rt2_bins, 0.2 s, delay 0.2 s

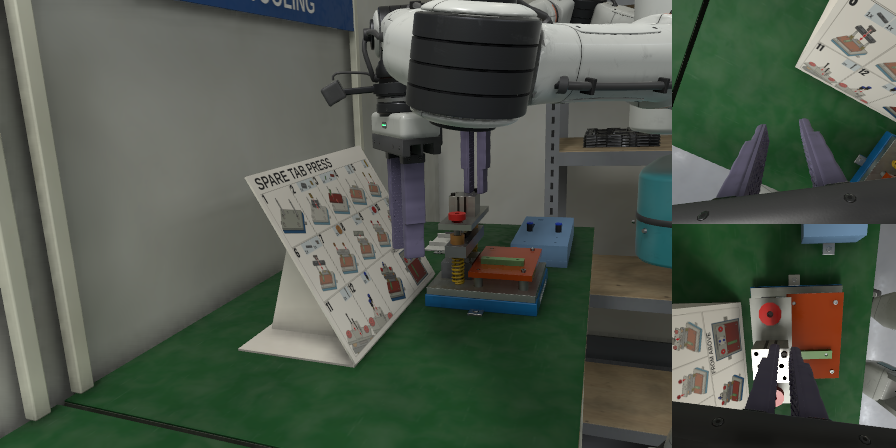R 419 -48 193, 0 0 -100, -100 -5 0, 13. L 360 300 178, 0 0 -100, 75 -67 0, 39. Base. Camera -11 934 370, 59 -78 -22, -80 -60 -6

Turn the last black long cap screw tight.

0 127 128 129 128 128 172 211 128 128 128 128 128 128 178 128 128 128
